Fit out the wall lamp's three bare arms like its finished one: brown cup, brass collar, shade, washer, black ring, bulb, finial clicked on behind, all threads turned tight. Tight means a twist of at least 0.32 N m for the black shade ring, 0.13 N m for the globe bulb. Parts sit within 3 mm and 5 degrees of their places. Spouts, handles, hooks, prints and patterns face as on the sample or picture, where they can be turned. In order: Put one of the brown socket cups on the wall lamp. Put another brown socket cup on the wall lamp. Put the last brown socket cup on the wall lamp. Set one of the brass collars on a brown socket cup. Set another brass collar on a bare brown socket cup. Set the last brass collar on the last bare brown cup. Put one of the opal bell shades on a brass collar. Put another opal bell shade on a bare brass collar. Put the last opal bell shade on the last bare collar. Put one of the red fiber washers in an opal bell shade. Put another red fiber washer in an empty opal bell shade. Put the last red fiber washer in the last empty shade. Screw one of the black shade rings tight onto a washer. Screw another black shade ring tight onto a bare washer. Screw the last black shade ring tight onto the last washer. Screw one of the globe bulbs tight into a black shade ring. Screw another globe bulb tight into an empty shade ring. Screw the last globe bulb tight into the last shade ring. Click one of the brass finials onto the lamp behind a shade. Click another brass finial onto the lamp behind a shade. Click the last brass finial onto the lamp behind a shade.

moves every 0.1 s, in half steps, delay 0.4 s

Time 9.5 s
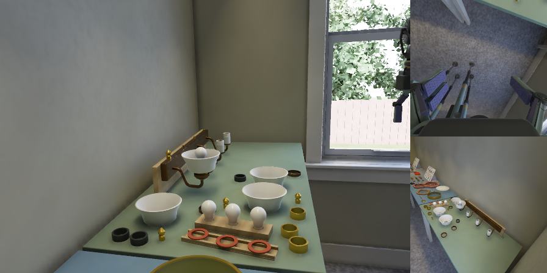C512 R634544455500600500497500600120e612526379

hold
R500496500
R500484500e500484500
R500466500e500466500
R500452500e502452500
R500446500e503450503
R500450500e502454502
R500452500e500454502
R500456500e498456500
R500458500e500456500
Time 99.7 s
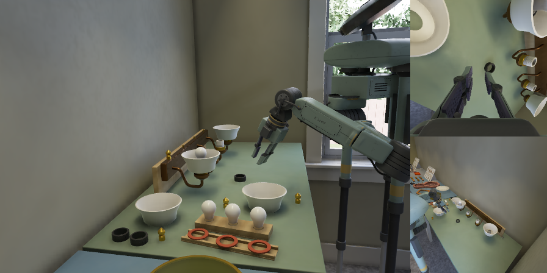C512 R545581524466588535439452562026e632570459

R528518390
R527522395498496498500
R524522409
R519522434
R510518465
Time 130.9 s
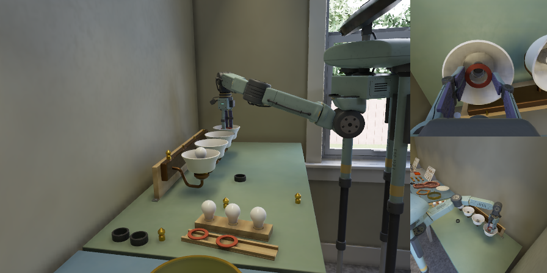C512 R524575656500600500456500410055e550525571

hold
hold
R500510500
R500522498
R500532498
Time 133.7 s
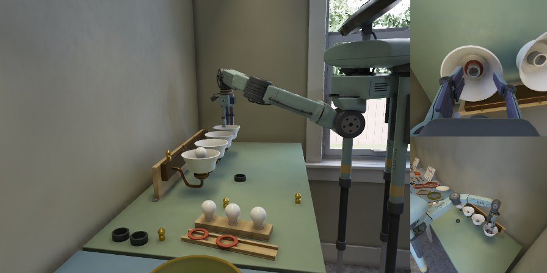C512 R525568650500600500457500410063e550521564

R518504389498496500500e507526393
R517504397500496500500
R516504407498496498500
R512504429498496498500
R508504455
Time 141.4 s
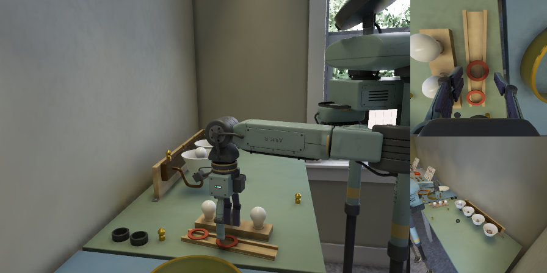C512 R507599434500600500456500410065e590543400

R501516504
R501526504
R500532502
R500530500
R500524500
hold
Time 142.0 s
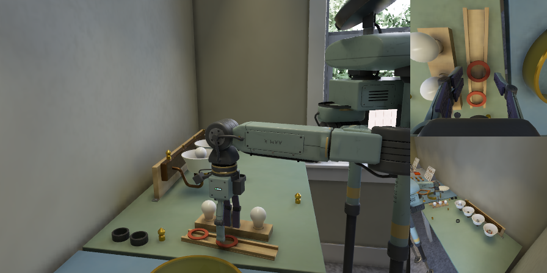C512 R507601435500600500456500410065e590543399

hold
hold
R500500500500500500487
hold
hold
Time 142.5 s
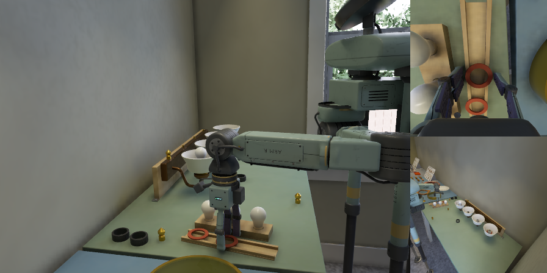C512 R507606435500600500456500410065e590546399

hold
hold
hold
R500500500500500500495
hold
hold
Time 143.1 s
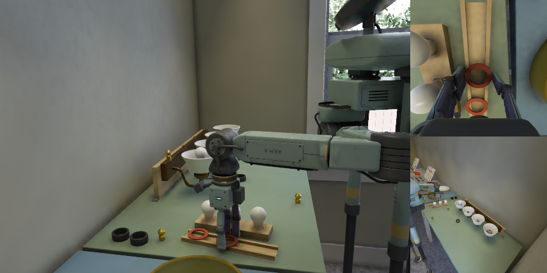C512 R507606435500600500456500410056e590546399

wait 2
R500486500
R500468502
R501438506
R501416515
R502398529
R503398544
R503406562
R501418578
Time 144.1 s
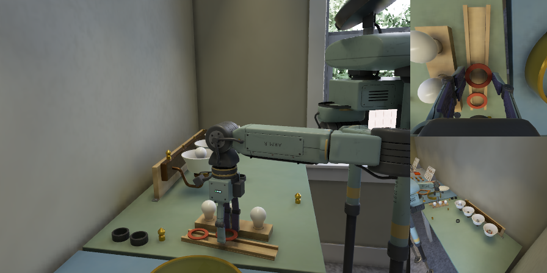C512 R507600436500600500456500410056e590543400

R502436595
R503452605
R504468611
R503478615
R503486617e431476536
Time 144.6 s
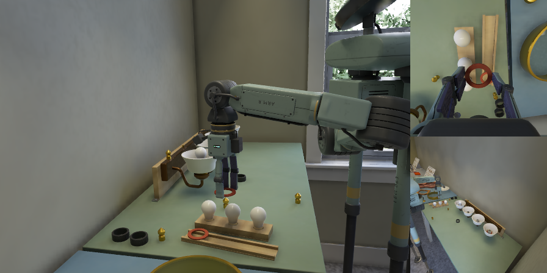C512 R508575448500600499456499410056e585529404

R503492615e417502535
R504494620502500500500e413500542
R503496617e409504550
R504494620e407504559
R503494615e417494568
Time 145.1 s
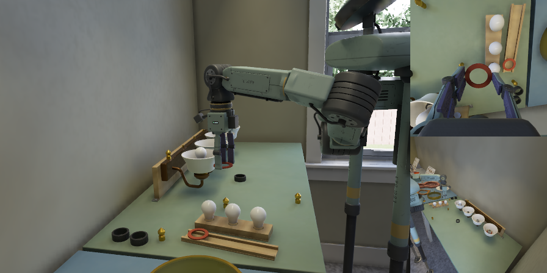C512 R509567476500600499456499410056e570519412

R503494617e418496576
R505494618e418504582
R505496618e427498588
R503496617e432502596
R505494618e435508600
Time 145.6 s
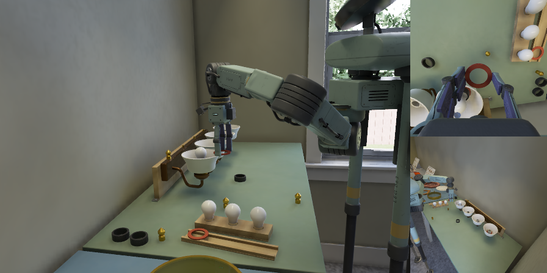C512 R510565507500600499456499410056e547519426

R505494618e445506602
R503494615
R504494620
R503494615
R503494615
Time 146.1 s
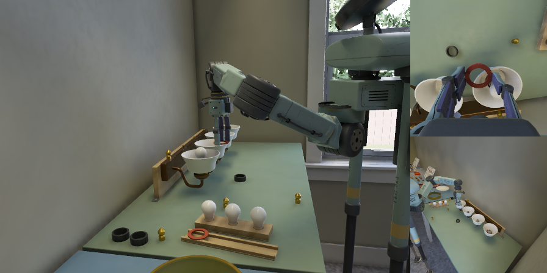C512 R511564537500600499456499410056e528519450

R503496617
R503496617
R502500619
R501506615
R503516615
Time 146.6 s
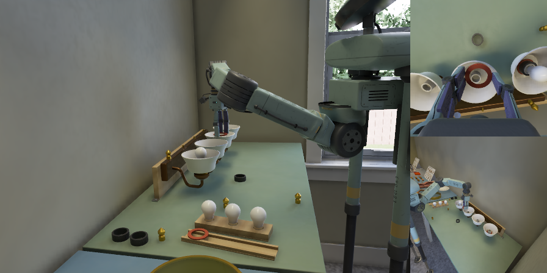C512 R512562567500600499456499410056e520516479

R502526611
R501546597
R500560576
R498556545
R496538518
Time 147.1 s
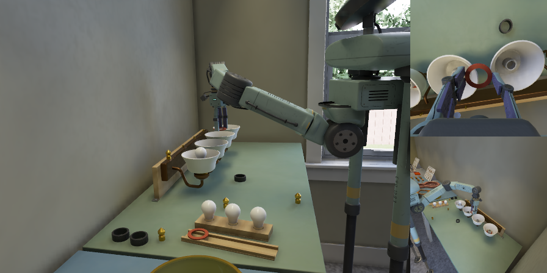C512 R513563597501600499456499410056e522518509

R496520501
R496510499
hold
hold
hold
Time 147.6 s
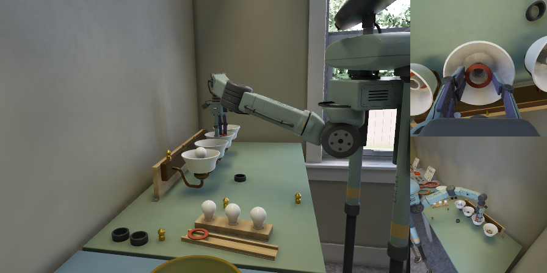C512 R514575614500600499456499410056e524525525

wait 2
R500510498
R500522498
R500532498
R500532500
R502532500
R500530500
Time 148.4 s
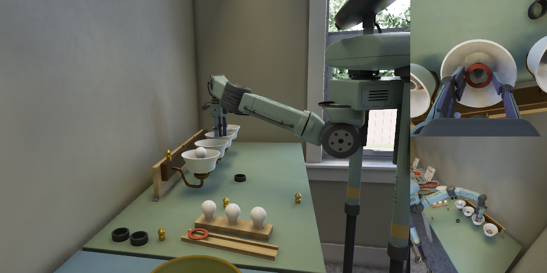C512 R513577614500600500456500410056e524526525

R500520500
hold
R500502500
hold
R500500500500500500510
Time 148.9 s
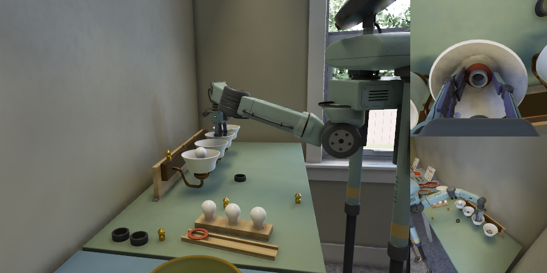C512 R513585613500600500456500410056e522529524

R500500500500500500506
hold
hold
hold
hold
R500486500
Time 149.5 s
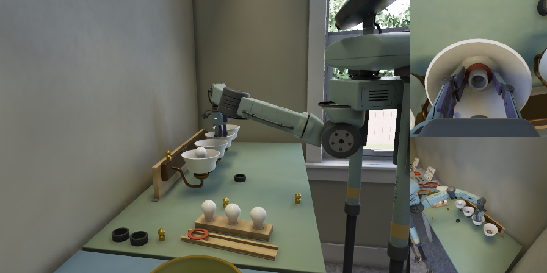C512 R513586613500600500456500410059e522530524

R500468498
R499438494500502500500
R497412485500504500500
R495400468500508500500
R493398449500514500508
R489414430500520500500
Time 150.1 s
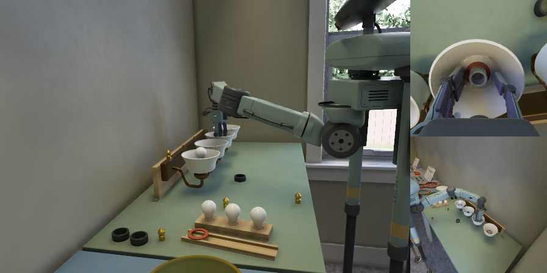C512 R513582613500600500456500410062e522528524

R486430413500524500500
R484454398498526500500
R483474390498528500500
R482494385498532500500e481506391
R483504382498532498500
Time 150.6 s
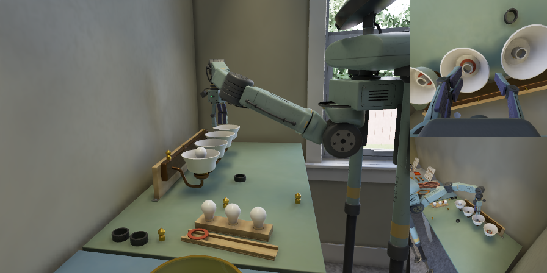C512 R511558601499600501446500416070e524518516

R483512384498532498500
R481516381498532500500
R481518381498532500500
R483518384498530498500
R483518384498530498500
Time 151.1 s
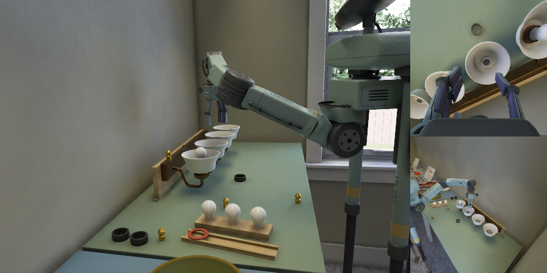C512 R507553573500600500426500433070e520516489

R483516382500532500500
R481516381500532500500e533528399
R483516384498532500500e543514405
R483516384498532500500e555500408
R483516384498532498500e560500413
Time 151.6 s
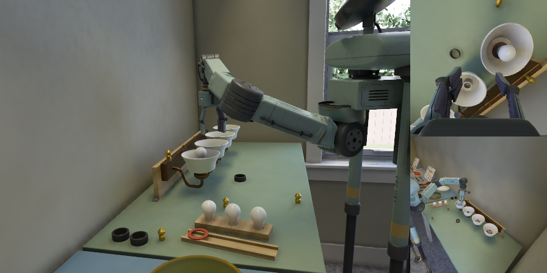C512 R503557543500600500410500456070e522522461

R482516385498530498500e556510422
R482516385498530500500e563506426
R483516384500530500500e566506431
R485514384498530500500e571496440
R482516385498532500500e563506446
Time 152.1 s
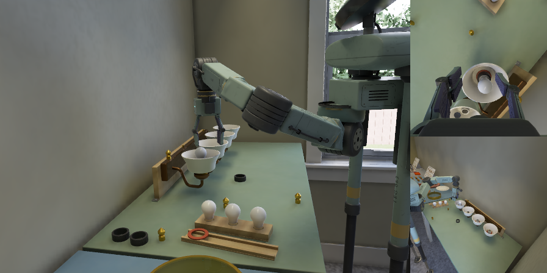C512 R498561513500600501402500483070e533526436

R482518387498532500500e564504453
R482524385500532500500e563508457
R484532388500530502500e556518461
R484542396500528500500e550518466
R484556398498528500500e545516471
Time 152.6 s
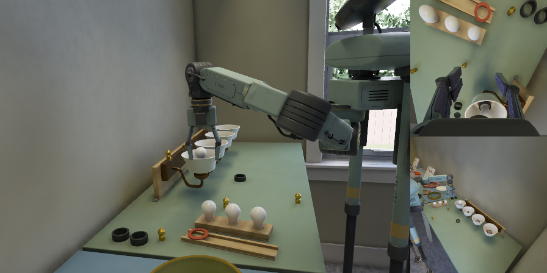C512 R494565484500600500401500510070e550527419

R487570411498524500500e536526475
R490584426498520502500
R491594447500514502500
R493592466500510502500
R498570483
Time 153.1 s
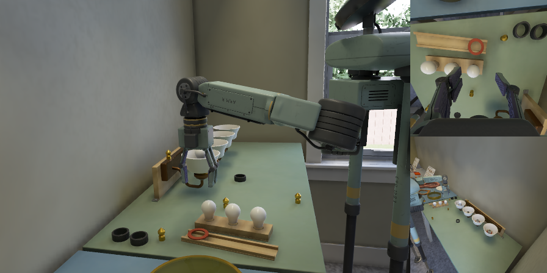C512 R490576456500600500406500535070e564531409

R499546494498502500500
R500522500
hold
hold
R500500500
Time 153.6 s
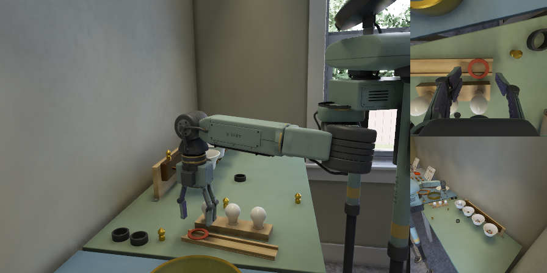C512 R488597445500600500410500544070e569543405

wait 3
R500508500
R500516500
R500526500
R500532500
R500530500
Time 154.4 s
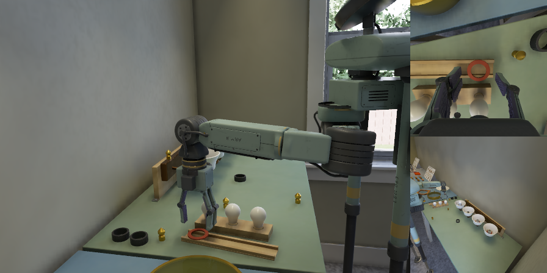C512 R488599446500600500410500544070e569544405

R500522500
hold
R500504500
hold
R500500500500500500482
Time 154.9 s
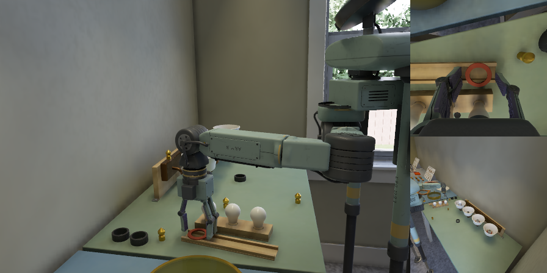C512 R488606446500600500410500544070e569547404

hold
hold
hold
hold
hold
R500502500500500500495
